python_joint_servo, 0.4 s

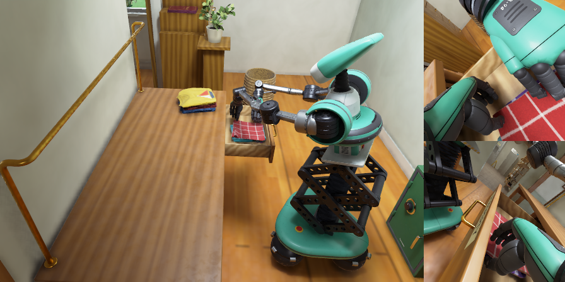R joints 66 28 -44 62 99 -100 -95, 541 -140 717, -11 20 -97, -47 85 23, 34, tips 15 22 125, 21 71 125, 4 71 126, -13 71 122, -28 74 109. L joints 91 -7 -80 32 80 -61 -27, 663 -76 720, -5 23 -97, -47 85 23, 34, tips 15 -22 124, 21 -71 125, 4 -71 125, -12 -72 122, -28 -73 109. Torso joints 139. Base. Camera -96 1396 1737, 44 -68 -59, -83 -55 2
right.servo_j([1.152, 0.496, -0.766, 1.080, 1.723, -1.741, -1.660])
right.gripper.move(0.034)
right.move_thumb(0.015, 0.022, 0.125)
right.move_index(0.021, 0.071, 0.125)
right.move_middle(0.004, 0.071, 0.126)
right.move_ring(-0.013, 0.071, 0.122)
right.move_little(-0.028, 0.074, 0.109)
left.servo_j([1.594, -0.126, -1.403, 0.552, 1.395, -1.058, -0.465])
left.gripper.move(0.034)
left.move_thumb(0.015, -0.022, 0.124)
left.move_index(0.021, -0.071, 0.125)
left.move_middle(0.004, -0.071, 0.125)
left.move_ring(-0.012, -0.072, 0.122)
left.move_little(-0.028, -0.073, 0.109)
torso.move(0.139)
base.move(0.000, 0.000, 0.000)

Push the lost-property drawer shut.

right.servo_j([1.207, 0.549, -0.802, 1.224, 1.708, -1.741, -1.533])
right.move_index(0.021, 0.072, 0.125)
right.move_middle(0.004, 0.072, 0.125)
right.move_ring(-0.012, 0.072, 0.122)
left.servo_j([1.626, 0.033, -1.418, 0.819, 1.423, -1.013, -0.356])
left.move_index(0.021, -0.071, 0.126)
